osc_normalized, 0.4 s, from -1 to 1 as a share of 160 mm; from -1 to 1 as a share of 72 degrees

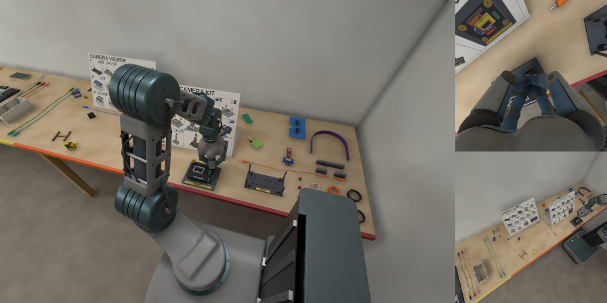R 155 -375 70, 0 -1 -100, -26 97 0, 0, tips 0 -9 157, 9 0 157, 0 9 157, -9 0 157. Base. Head -74 50. Camera -40 91 752, 17 -62 -77, -96 -27 0

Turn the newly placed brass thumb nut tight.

[-0.003, -0.011, 0.049, -0.003, 0.002, 0.001, 1.00, 0.000, 0.000, 0.000, 0.000, 0.000, 0.000, 0.000, 0.000, 0.000, 0.000, 0.000, 0.000, 0.000, 0.000, 0.000, 0.000, 0.000]
